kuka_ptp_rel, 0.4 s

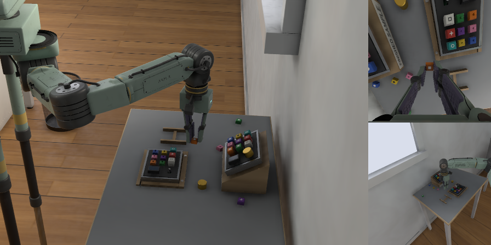R joints 70 100 -82 105 101 -95 -34, 692 -134 869, 1 0 -100, -94 33 -1, 17. Torso joints 592. Base. Camera 603 -1417 1694, 4 85 -52, 100 -3 2

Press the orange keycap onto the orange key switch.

PTP_REL {A1 14.59, A2 -1.56, A3 4.31, A4 10.55, A5 1.59, A6 -2.22, A7 -11.68}
GRIP(9.0)
SET_torso({t1 -0.9})
